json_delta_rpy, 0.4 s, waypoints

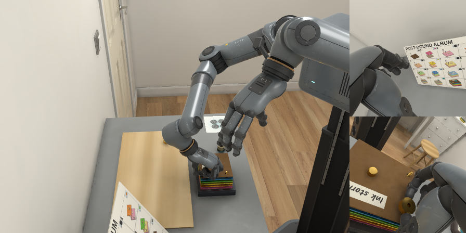R 455 -213 936, -1 0 -100, -66 75 1, 11, tips 17 27 108, 26 64 109, 6 44 75, -13 40 67. L 604 59 1367, 0 0 -100, -100 0 0, 96, tips 17 13 122, 29 -106 123, 6 -107 125, -18 -107 121. Base. Camera 1103 477 1858, -49 -66 -58, -79 61 -3

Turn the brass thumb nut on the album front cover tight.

{"right": {"position": {"x": 1.0, "y": -1.7, "z": -0.6}, "rotation": {"roll": -0.1, "pitch": 0.1, "yaw": -30.8}, "grip": 0.00, "thumb": {"thumb_x": 0.9, "thumb_y": 4.2, "thumb_z": -2.1}, "index": {"index_x": -0.2, "index_y": -6.5, "index_z": -2.8}, "middle": {"middle_x": 0.0, "middle_y": 0.0, "middle_z": -2.9}, "ring": {"ring_x": 0.0, "ring_y": 0.0, "ring_z": -3.0}}, "left": {"position": {"x": -0.4, "y": 0.1, "z": 0.2}}, "base": {"forward": 0.0, "left": -0.1, "turn_left": 0.0}}
